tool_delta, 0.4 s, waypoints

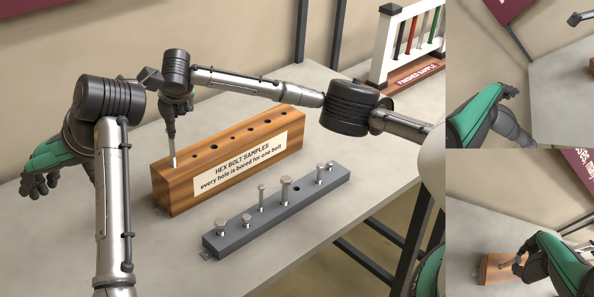R -121 623 908, 1 100 0, -15 0 99, 6, tips 16 32 124, 16 61 125, 7 45 62, -10 43 56, -22 42 51. L -213 483 539, 0 100 0, 88 0 -48, 96, tips 15 12 123, 21 -106 124, 4 -106 125, -13 -107 122, -28 -104 102. Base. Camera 837, -1 60 80, 100 1 0

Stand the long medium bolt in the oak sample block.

R499499528500500500494t501512496i502488496m500500500r500500500l500500500 L500500500 B500500500
